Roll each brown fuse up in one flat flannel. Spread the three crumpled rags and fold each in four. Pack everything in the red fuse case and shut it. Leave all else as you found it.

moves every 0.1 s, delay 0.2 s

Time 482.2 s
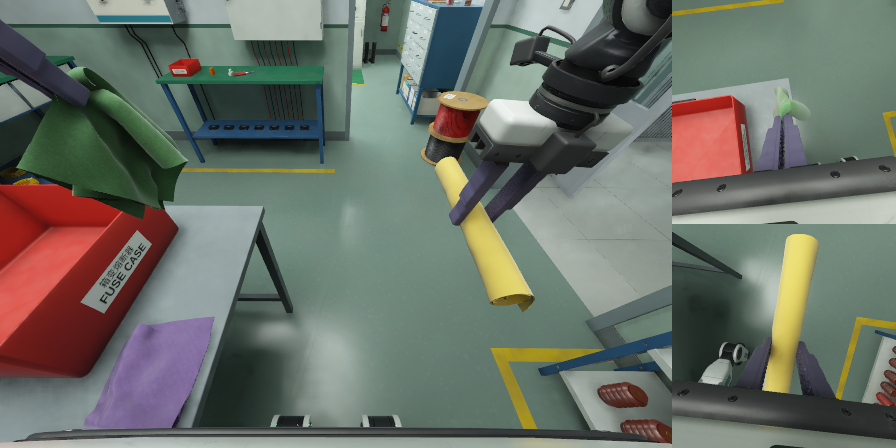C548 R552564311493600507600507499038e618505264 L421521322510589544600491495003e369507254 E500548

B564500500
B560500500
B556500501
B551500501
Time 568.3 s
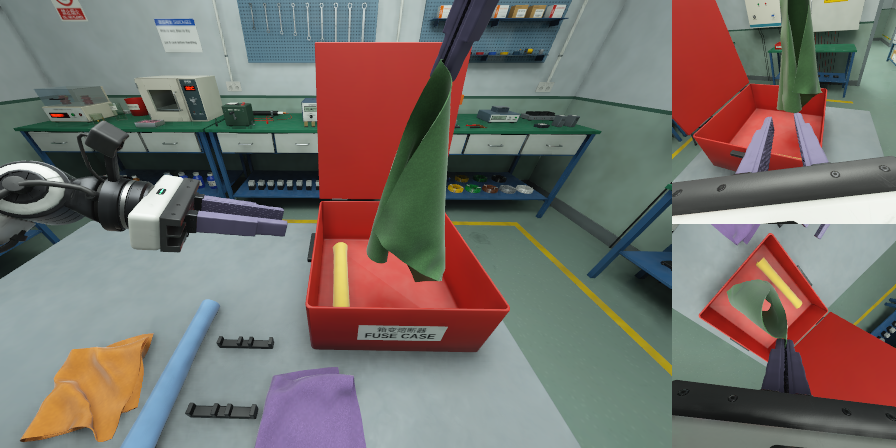C536 R532502335488594531438469572002e580475262 L477550323590533527531495405032e365540251 E500536

R498500501500482501500 L509501496501503499500
R498500501501483501500 L509501496501503499500
R498500502502483501500 L509501497501503499500
R499500502502484501500 L509501497502502499500e502498505
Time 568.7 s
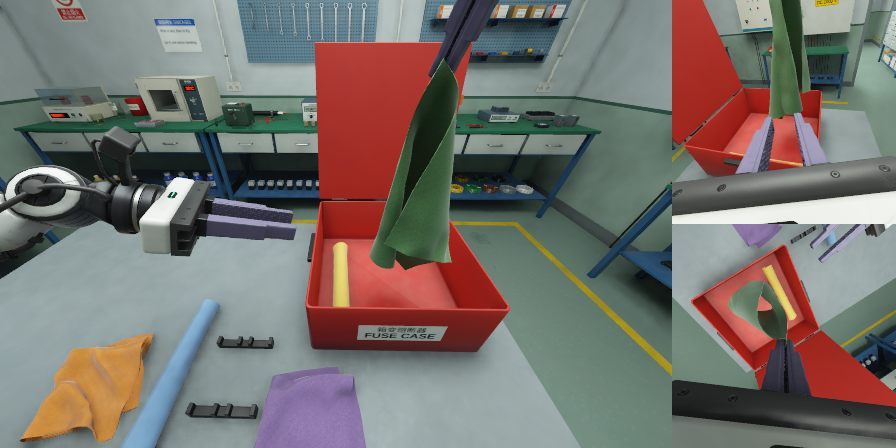C536 R531502335479594526422468553002e582478265 L481551321592532524526496404032e366542254 E500536

R499500501502484502500e503503503 L509502497502502499500
R498500501502484502500 L508501496501502499500
R498499501502485502500 L507501496501503499500
R499501501502486501500 L507502497501503499500
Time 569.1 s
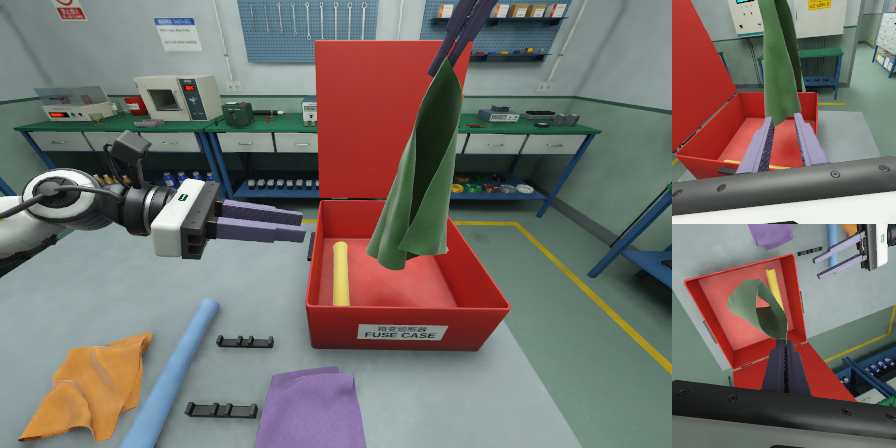C536 R531501336470593523412464531002e584480267 L485551320593530521523498403032e367541256 E500536

R499500501503487501500 L507501498501502498500
R499500501503487502500 L507500497
R498499500503488502500 L506501497501502499500
R499500501503490502500 L506501498
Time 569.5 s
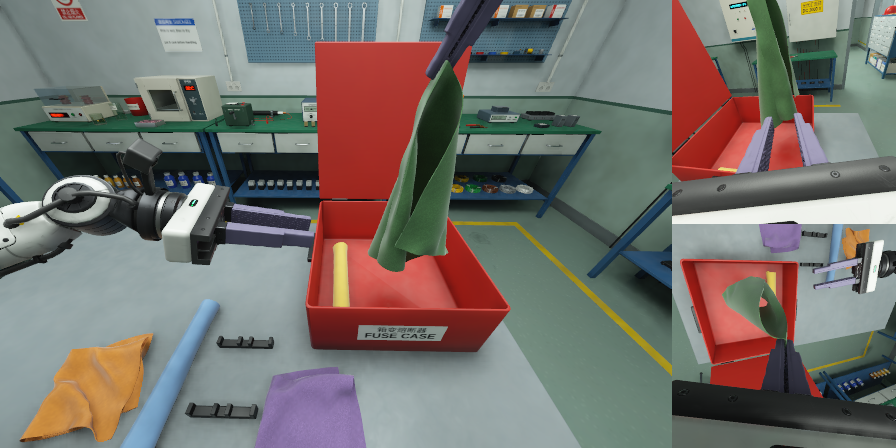C536 R530501336464591519408462510002e585483269 L488552319594527518519499402032e368542258 E500536

R499500501503491502500 L505501498501501499500
R499500500502491501500 L504500498501501499500
R499500500502493501500 L504500498
R499500501501496501500 L502501499500501500500
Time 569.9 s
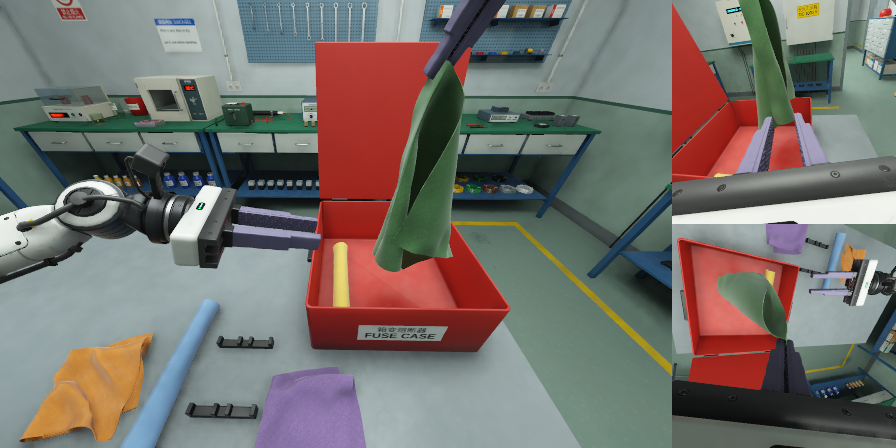C536 R530501337458589517409459494002e586485271 L491552317595526516517500401032e369543259 E500536

hold
hold
hold
hold
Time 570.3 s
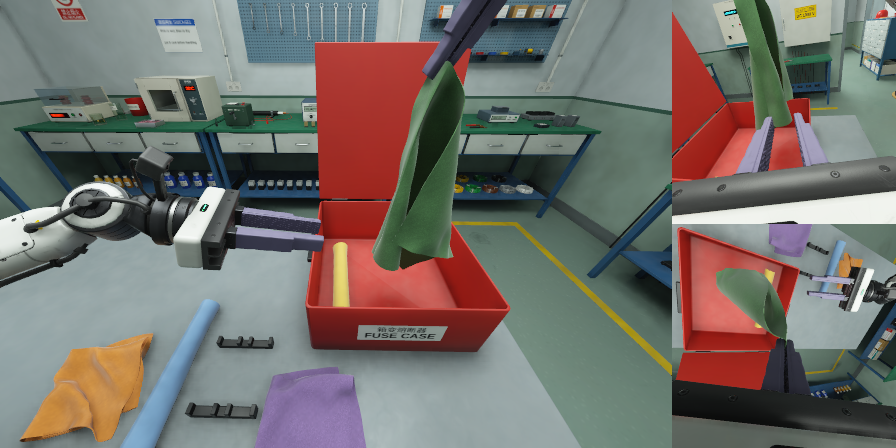C536 R529501337457589516410458488002e586485271 L492552317595526515516500401032e370544260 E500536

hold
hold
hold
hold
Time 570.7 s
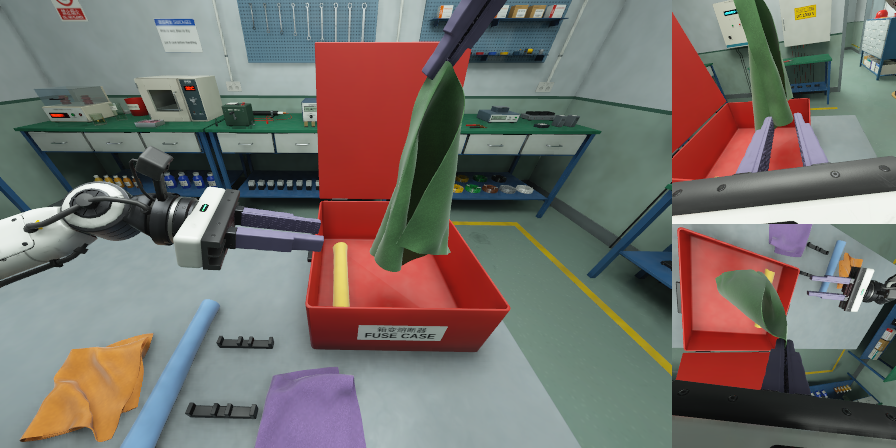C536 R529501337457589516410458489002e586485271 L492552317595526515516500401032e370544260 E500536

hold
hold
hold
hold
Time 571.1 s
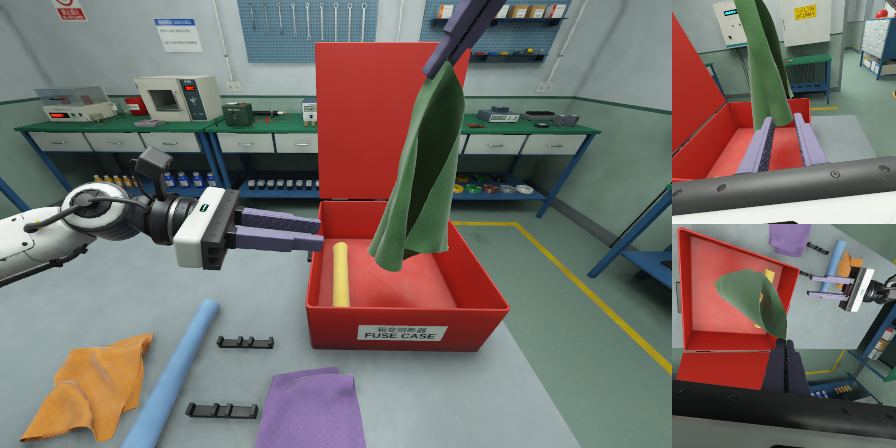C536 R529501337457589516410458489002e586485271 L492552317595526515516500401032e370544260 E500536

hold
hold
hold
hold
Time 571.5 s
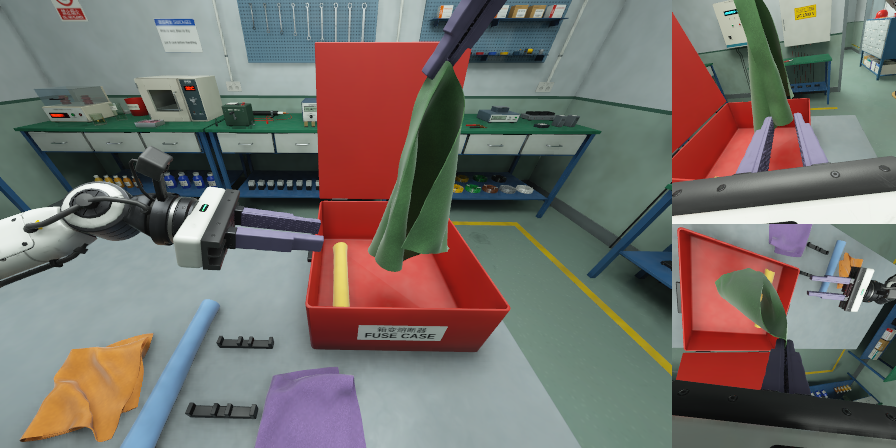C536 R529501337457589516410458489002e586485271 L492552317595526515516500401032e370544260 E500536

hold
hold
hold
hold
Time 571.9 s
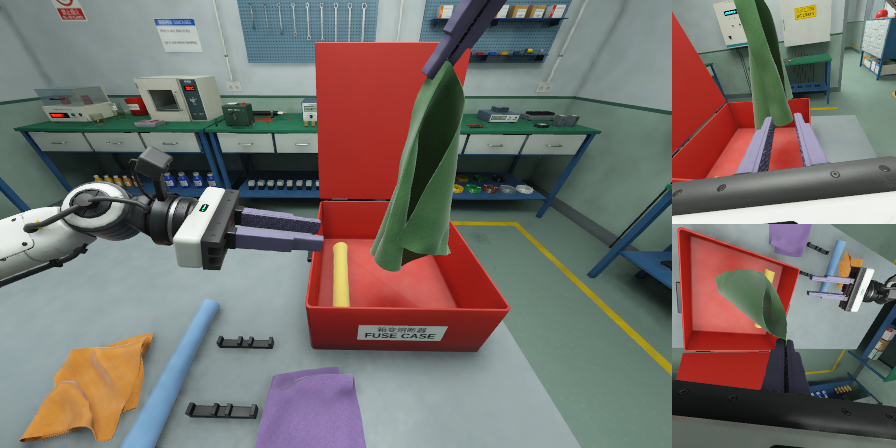C536 R529501337457589516410458489002e586485271 L492552317595526515516500401032e370544260 E500536

hold
hold
hold
hold
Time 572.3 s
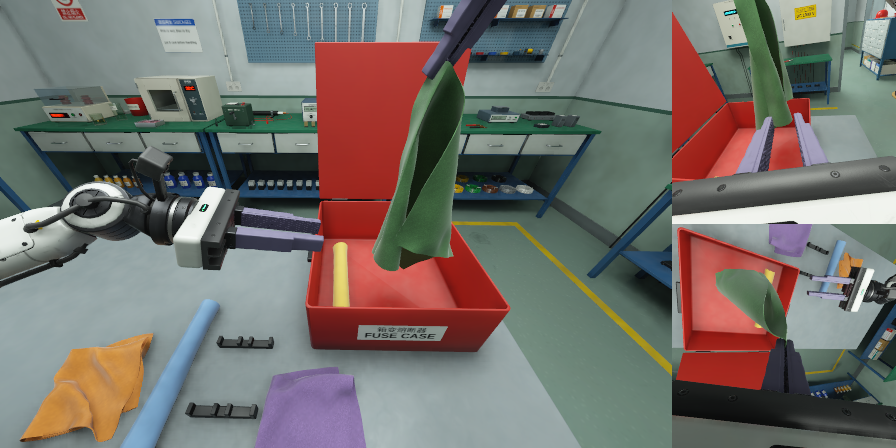C536 R529501337457589516410458489002e586485271 L492552317595526515516500401032e370544260 E500536

hold
hold
hold
hold
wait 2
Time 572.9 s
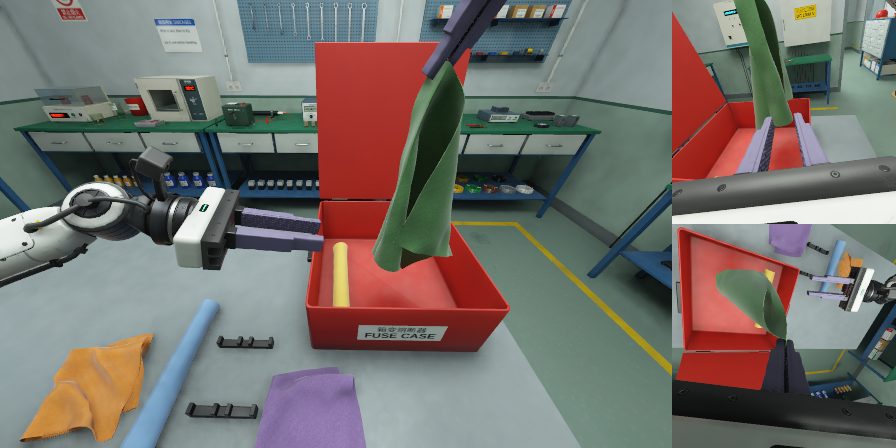C536 R529501337457589516410458489002e586485271 L492552317595526515516500401032e370544260 E500536

hold
hold
hold
hold
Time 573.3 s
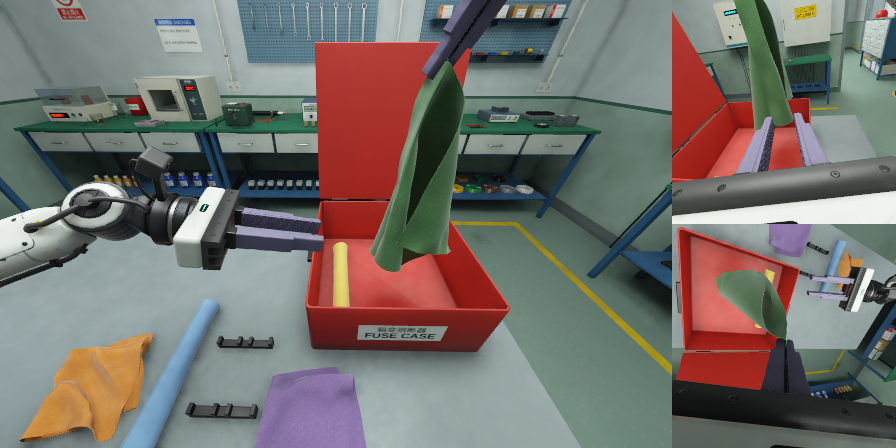C536 R529501337457589516410458489002e586485271 L492552317595526515516500401032e370544260 E500536

hold
hold
hold
hold
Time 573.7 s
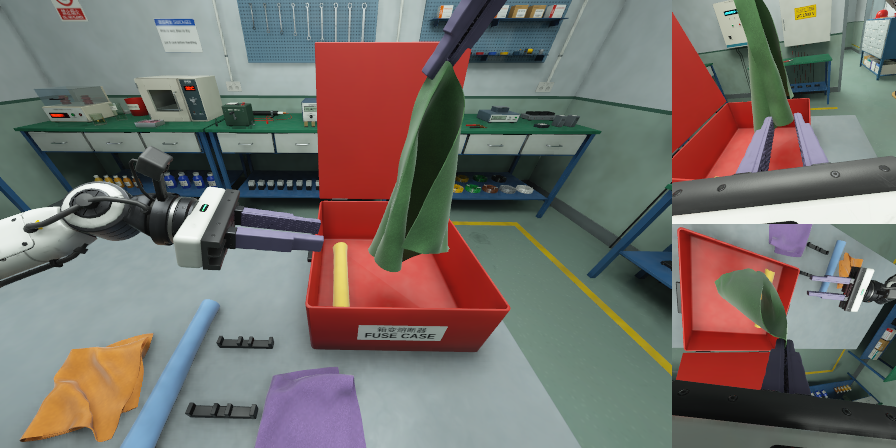C536 R529501337457589516410458489002e586485271 L492552317595526515516500401032e370544260 E500536

L501500500
L506500499500499500500
L512501499500498500497
L516501498500497500500
L518501498500496500500
L520501497500496500500
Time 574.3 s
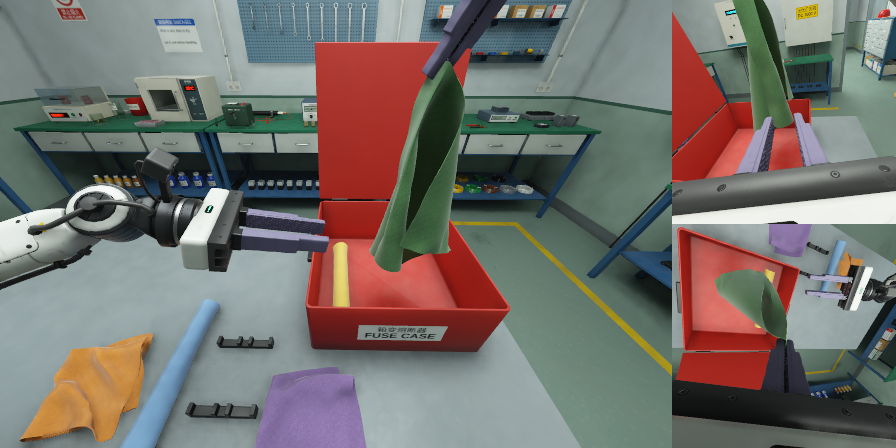C536 R529501337457589516410458489002e586485271 L495552317595526517518500402032e371543262 E500536

L521501497500496500500
L521502498500496500500
L521502497500496500500
L518501498500496500500
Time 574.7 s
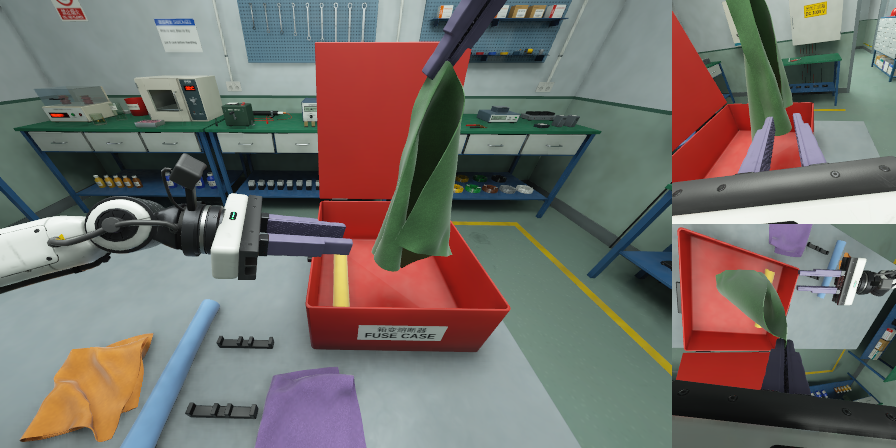C536 R529501337457589516410458489002e586485271 L504553316594526523524500403029e374537268 E500536

L513500497e510474509
L511501498500498501500e507491508
L512502498500498501500e509510511
L515501498500497500500e509524513
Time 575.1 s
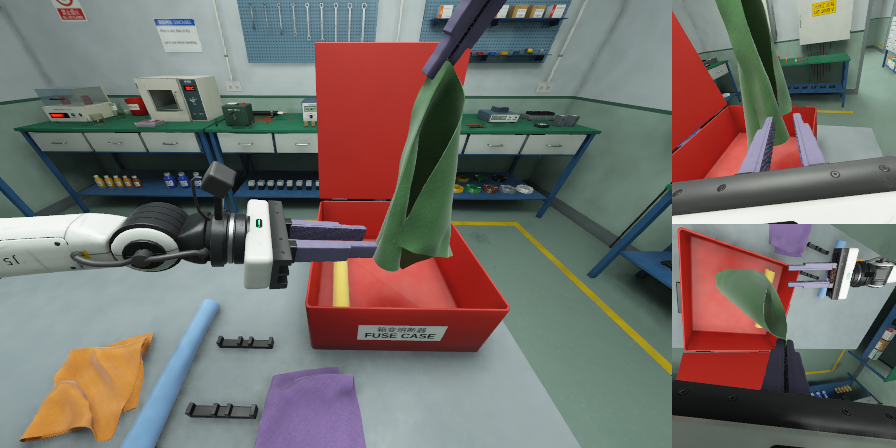C536 R529501337457589516410458489002e586485271 L511553314593526527528500404029e379527272 E500536

L515501499500496499500e510527513
L512500500500497499500e510522511
L508499500500498500500e508516507
Le503507503
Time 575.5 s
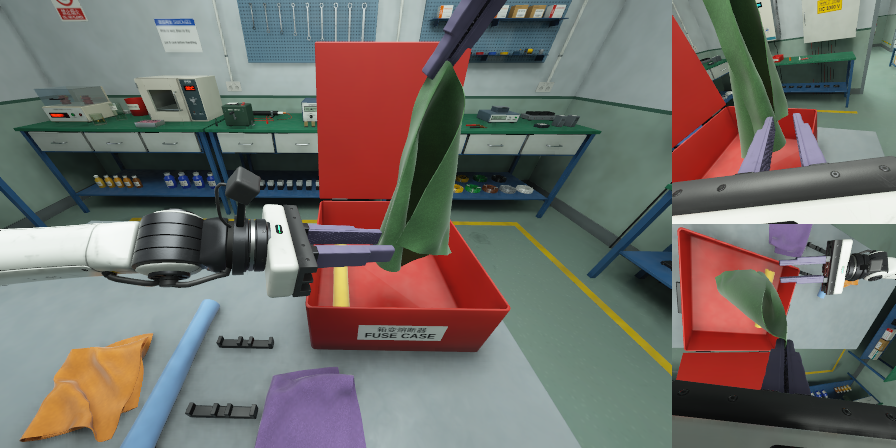C536 R529501337457589516410458489002e586485271 L518554313592526531532500405029e383536278 E500536

hold
hold
hold
hold
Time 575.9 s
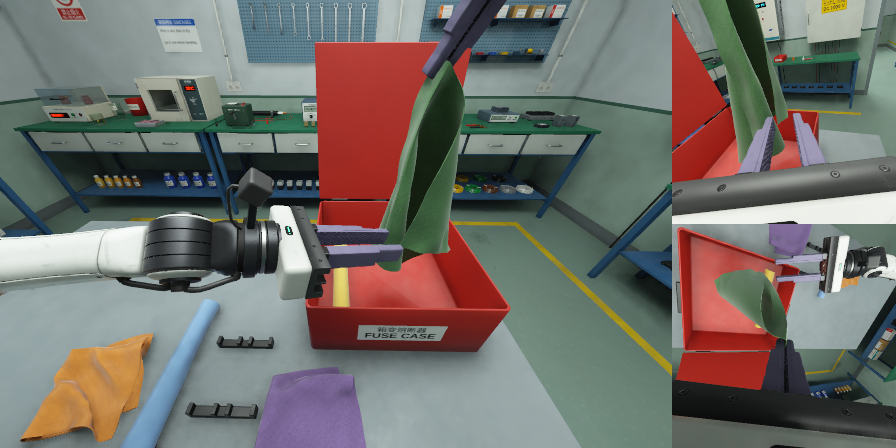C536 R529501337457589516410458489002e586485271 L519554313591526532533500406029e384538278 E500536

hold
hold
hold
hold
hold
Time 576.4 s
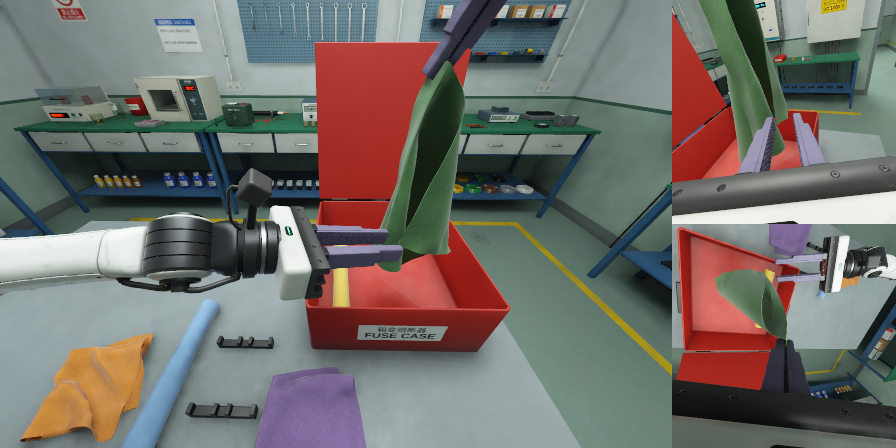C536 R529501337457589516410458489002e586485271 L519554313591526532533500406029e384538278 E500536

hold
hold
hold
hold
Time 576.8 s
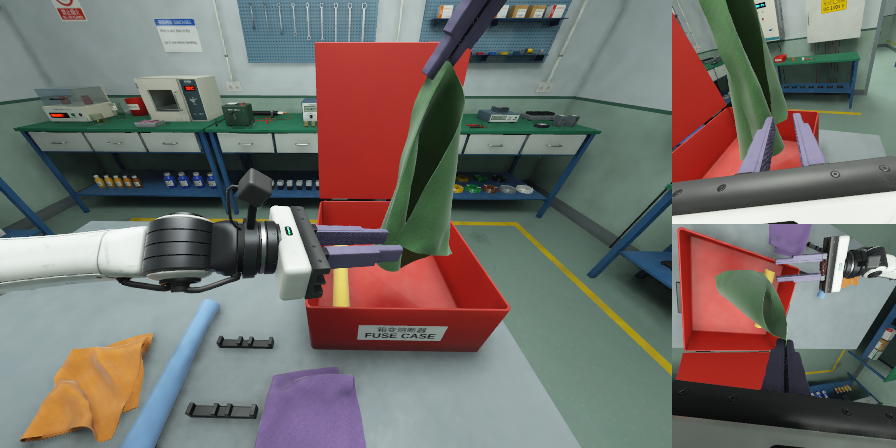C536 R529501337457589516410458489002e586485271 L519554313591526532533500406029e384538278 E500536

hold
hold
hold
hold
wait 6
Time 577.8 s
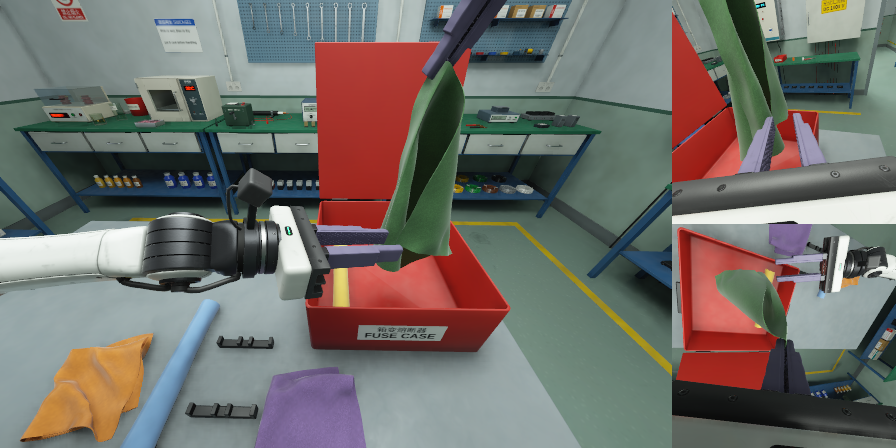C536 R529501337457589516410458489002e586485271 L519554313591526532533500406029e384538278 E500536

hold
hold
hold
hold
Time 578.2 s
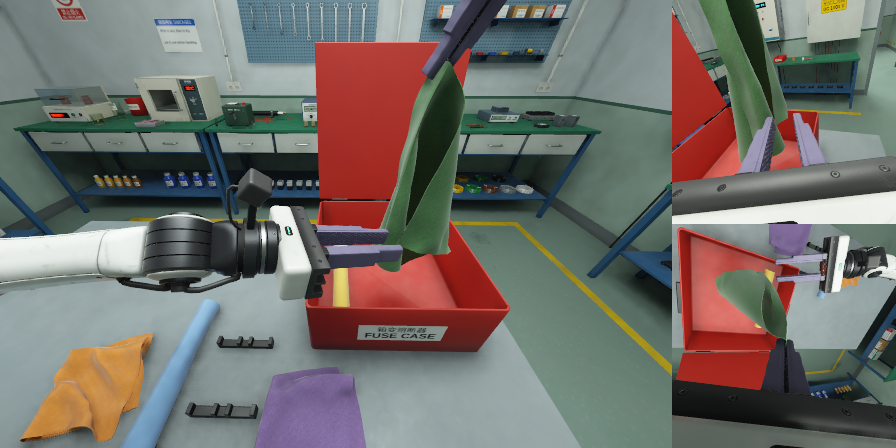C536 R529501337457589516410458489002e586485271 L519554313591526532533500406029e384538278 E500536

hold
hold
hold
hold
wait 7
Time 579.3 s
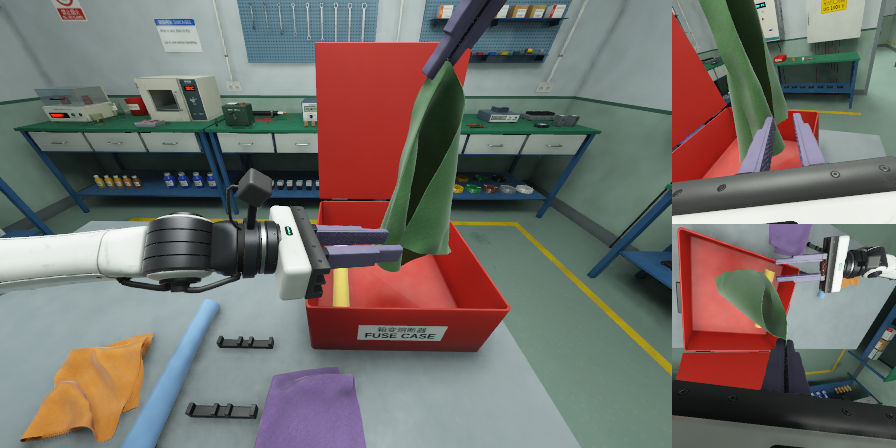C536 R529501337457589516410458489002e586485271 L519554313591526532533500406029e384538278 E500536

hold
hold
hold
hold
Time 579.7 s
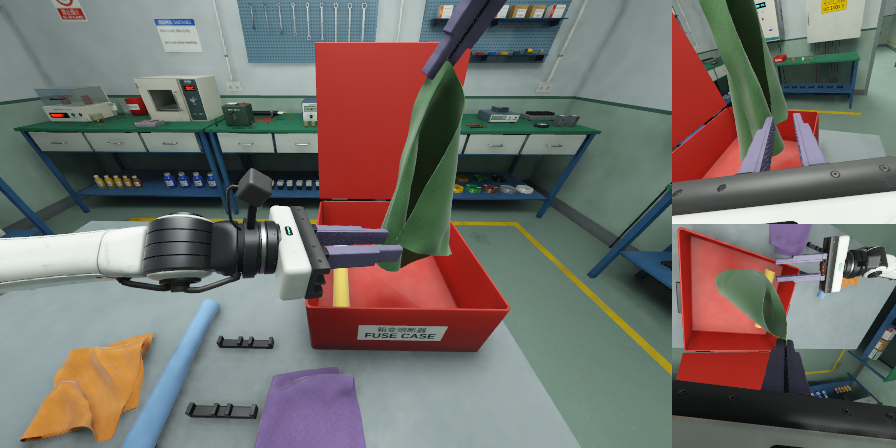C536 R529501337457589516410458489002e586485271 L519554313591526532533500406029e384538278 E500536

hold
hold
hold
hold
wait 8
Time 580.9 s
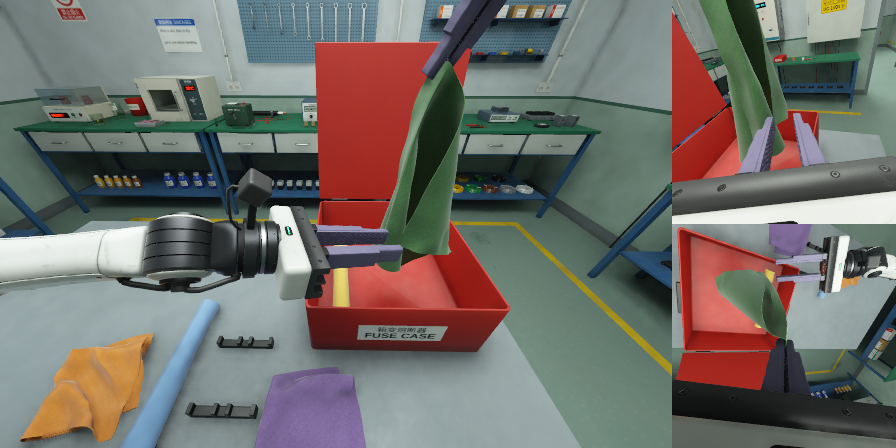C536 R529501337457589516410458489002e586485271 L519554313591526532533500406029e384538278 E500536

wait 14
L501499500
L502492501500499500500
L504484502500498500500
L506479502500497500500
L507476503500496500503
L507474503500495500500
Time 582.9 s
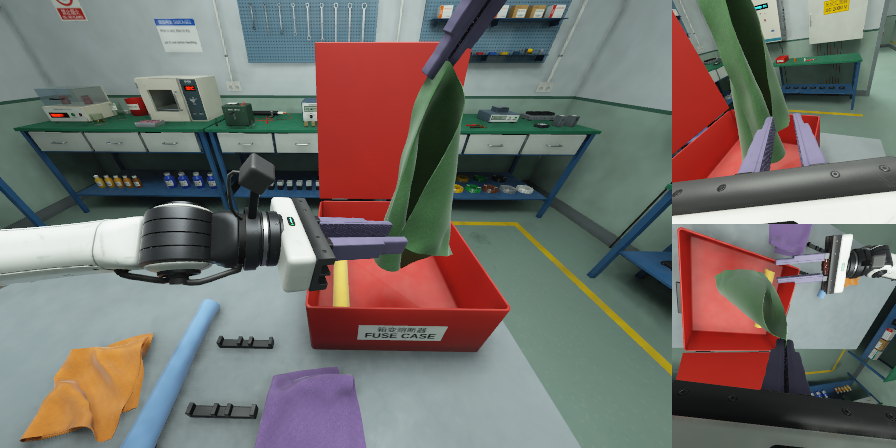C536 R529501337457589516410458489002e586485271 L521548314590526534535500406029e386536280 E500536

L507473503500495500500e510484508
L508475503500496500500
L508479504500497500500
L508484504500497499500
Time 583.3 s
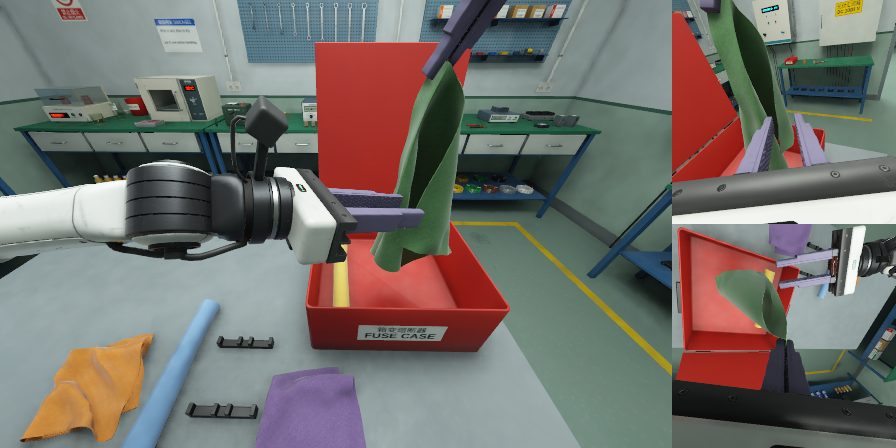C536 R529502337457589516410458489002e586485271 L524537315588526540542500409032e391530284 E500536

L508489504
L508495504
L509499504
L510502505
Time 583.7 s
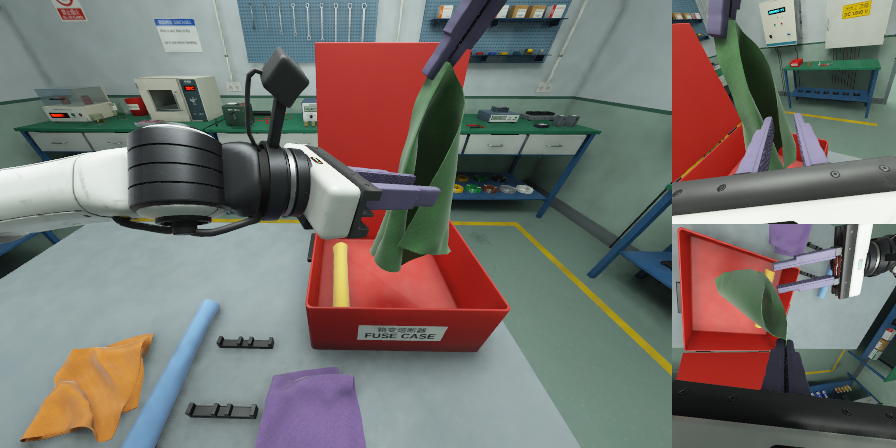C536 R529502337457589516410458489002e586485271 L528532317587526542544500410032e395528287 E500536

L511502506
L511503505
L510503505
L509503505e508498504
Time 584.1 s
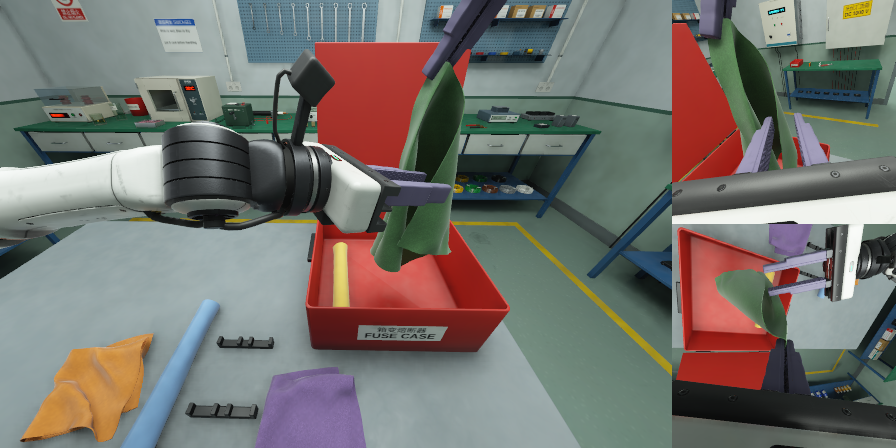C536 R529502337457589516410458489002e586485271 L533532319587526542544500410032e400529290 E500536

L508503504e508497503
L506503503e507501503
L504504502e505505503
L501505501
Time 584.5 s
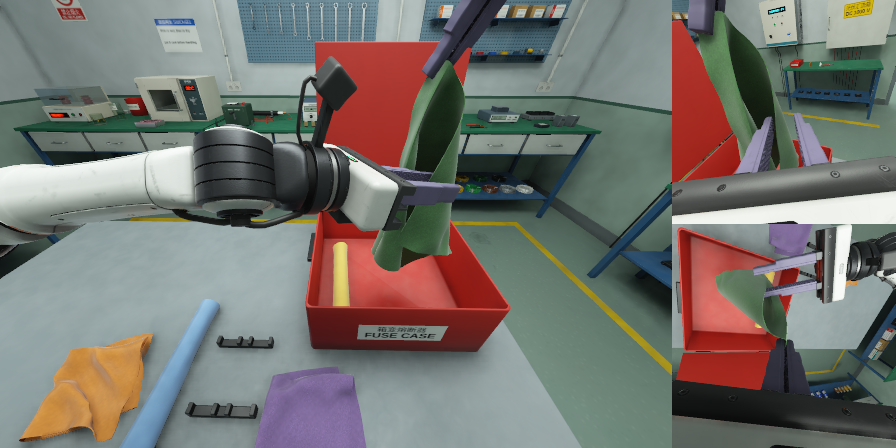C536 R529501337457589516410458489002e586485271 L536533321587526542544500410032e404529291 E500536

L500507500500501500500
L498509499500502500500
L498510498500503500500
L497511498500504500500
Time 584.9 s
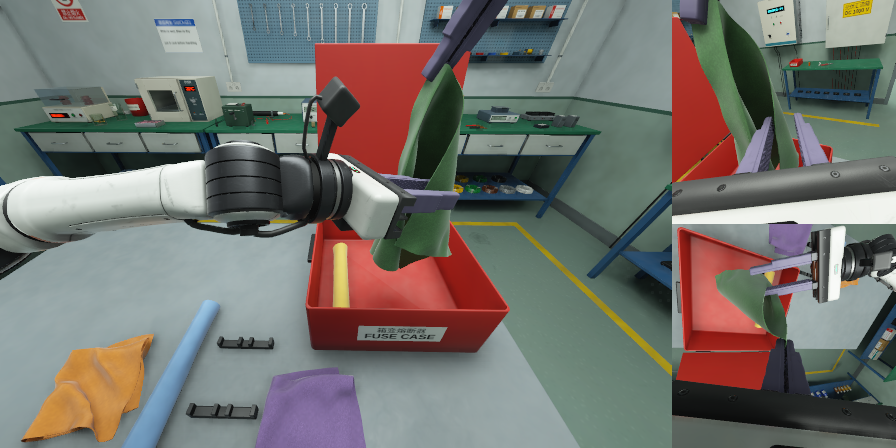C536 R529502337457589516410458489002e586485271 L536537321587526541543500410032e403532291 E500536

L497511498500504500500
L497512498500503500500
L497513498500503500500
L496512498500503500500
